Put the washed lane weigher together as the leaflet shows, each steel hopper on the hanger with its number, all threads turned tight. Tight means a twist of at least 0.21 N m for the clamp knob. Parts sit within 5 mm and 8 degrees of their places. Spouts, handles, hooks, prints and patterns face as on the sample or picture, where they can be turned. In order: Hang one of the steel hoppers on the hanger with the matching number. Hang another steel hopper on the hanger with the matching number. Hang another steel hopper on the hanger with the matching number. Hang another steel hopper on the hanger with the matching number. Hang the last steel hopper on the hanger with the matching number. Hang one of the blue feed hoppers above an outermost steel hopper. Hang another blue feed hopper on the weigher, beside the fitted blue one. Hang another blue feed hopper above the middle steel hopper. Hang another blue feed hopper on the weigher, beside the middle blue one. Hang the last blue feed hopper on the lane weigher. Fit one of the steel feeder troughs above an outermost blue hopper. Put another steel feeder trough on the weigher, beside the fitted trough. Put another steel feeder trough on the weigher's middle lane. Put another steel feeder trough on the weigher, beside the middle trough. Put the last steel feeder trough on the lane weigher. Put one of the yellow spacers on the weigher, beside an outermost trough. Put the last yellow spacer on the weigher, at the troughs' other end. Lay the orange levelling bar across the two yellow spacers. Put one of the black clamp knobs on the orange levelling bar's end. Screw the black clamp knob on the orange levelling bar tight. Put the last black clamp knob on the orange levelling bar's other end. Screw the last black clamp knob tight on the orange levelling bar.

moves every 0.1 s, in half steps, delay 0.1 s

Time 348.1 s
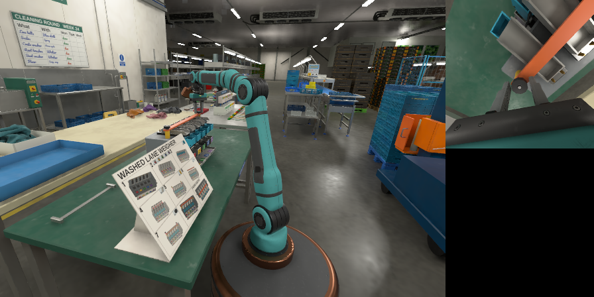C520 R460569619501600500434500425039

R503498500500342500500
R501498499500342500500
R503496497500344500500
R501498499499348499500
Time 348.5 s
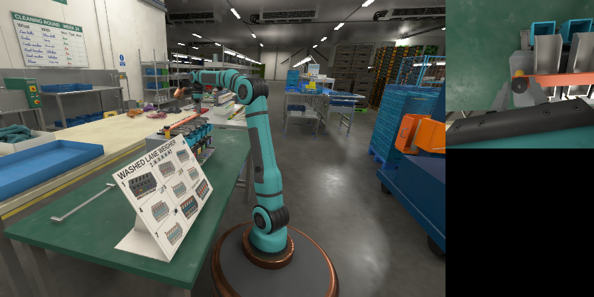C520 R460569619501600501511500401039

R503498500499374499500
R503500500499406499500
R503498500499444501500
R503498497
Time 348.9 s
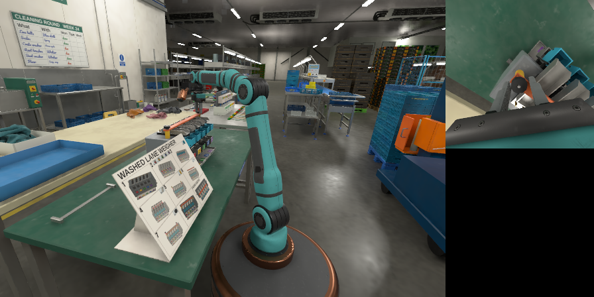C520 R460569619501600501569500428039

hold
R503498497500498500477
hold
hold
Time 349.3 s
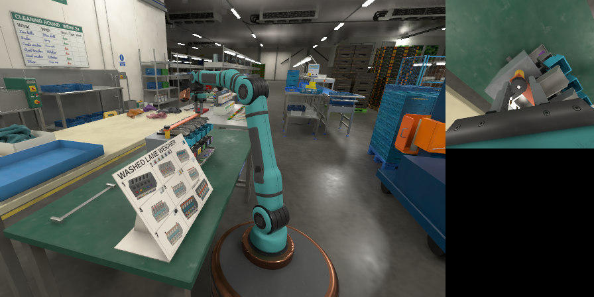C520 R460569619500600501575500434029

hold
R504496496500504500500
R504496496500518500500
R504496496499540499500
R504496496499570499500
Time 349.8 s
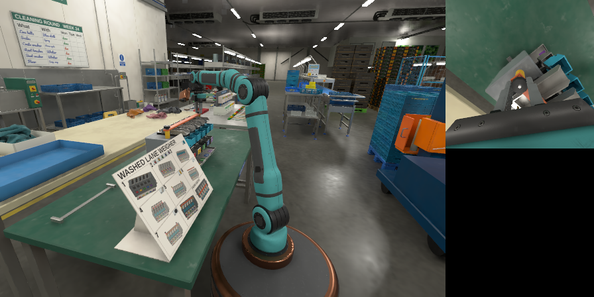C520 R460569619500600501572500431029

R504496496500598500500
R504496496500624500500
R504496496500642500500
R504496496500654500500
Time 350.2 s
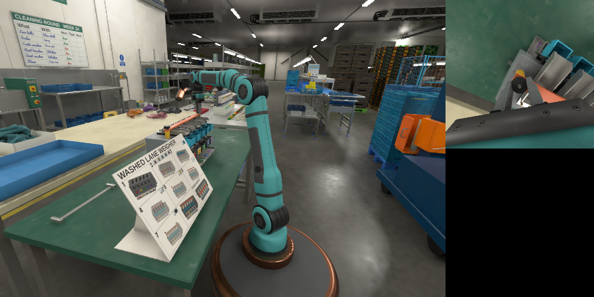C520 R460569619501600500530500405029

R504496496500658500500
R504496496500660500500
R504496496500660500500
R504496496499660501500
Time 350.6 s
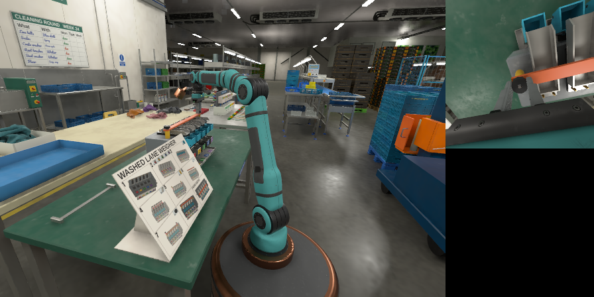C520 R460569619501600500451500413029

R504496496499660501500
R504496496499660501500
R504496496500660500500
R504496496500660500500
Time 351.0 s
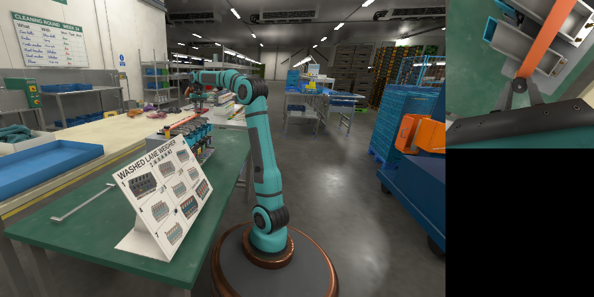C520 R460570619500600499403500478029

R504496496500660500500
R503496494500660500500
R504496496501658501500
R504496496501646501500
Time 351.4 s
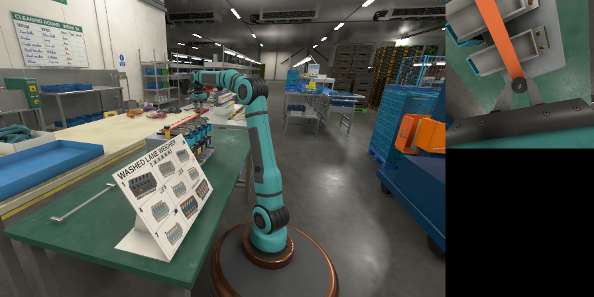C520 R460570619500600499418500557029

R504496496501632501500
R503496497501610501500
R503496497501590501500
R503496497500560500500
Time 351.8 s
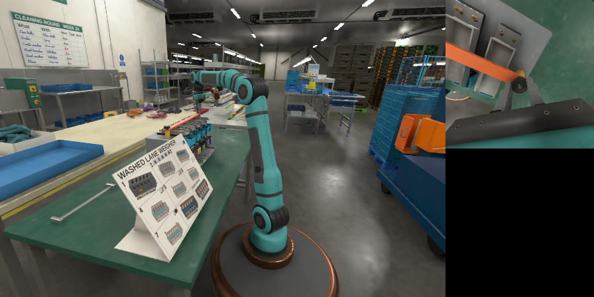C520 R460570619499600500471500596029

R503496497500536500500
hold
hold
hold
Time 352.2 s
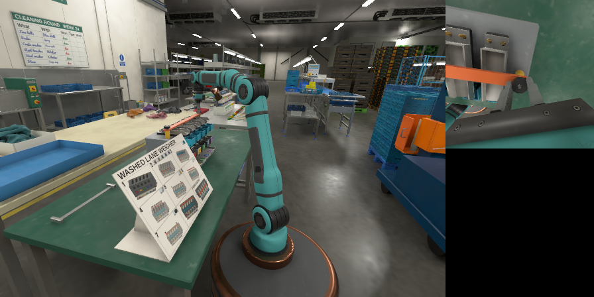C520 R460570619499600500488500599029

hold
R504496496500508500524
hold
hold
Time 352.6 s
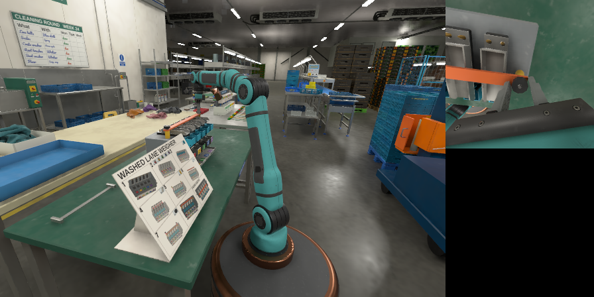C520 R460569619499600500490500600053

hold
hold
hold
R501486499
R503474497500500500504
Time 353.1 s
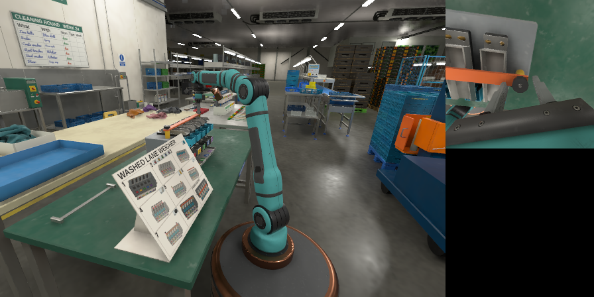C520 R460569619499600500492500600053

R506448492
R512428481500500500511
R523410466
R532402449500500500509
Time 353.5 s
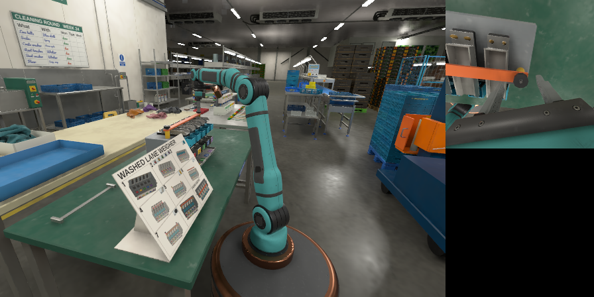C520 R461562618500600500492500600068

R538404441
R537412439500500500503
R531432451
R522452464
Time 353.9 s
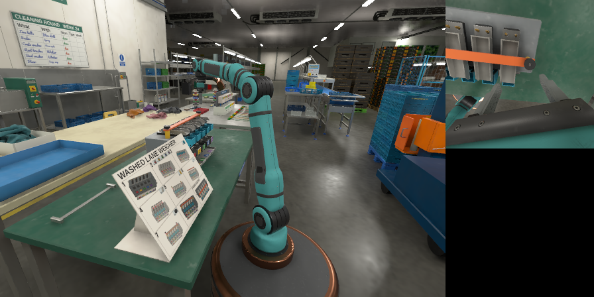C520 R466547609500600500492500600080

R515470478
hold
hold
hold
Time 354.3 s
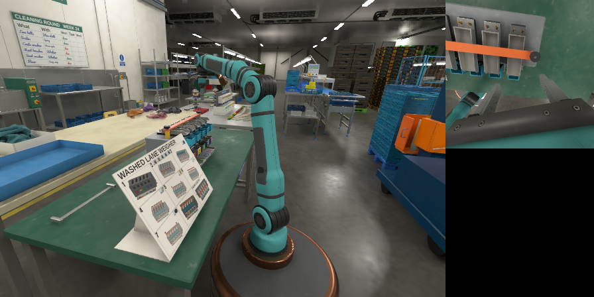C520 R468544606500600500492500600080

hold
hold
hold
hold
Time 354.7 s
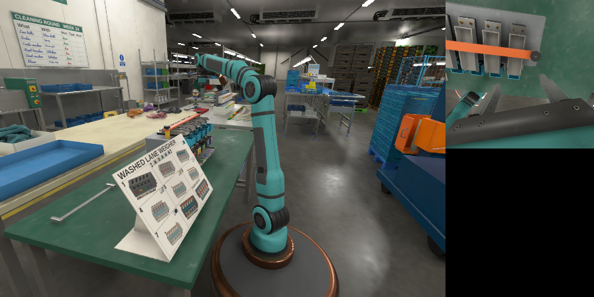C520 R468544606500600500492500600080

hold
hold
hold
hold
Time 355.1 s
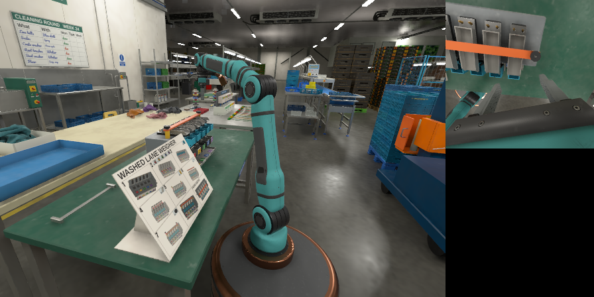C520 R468544606500600500492500600080

done
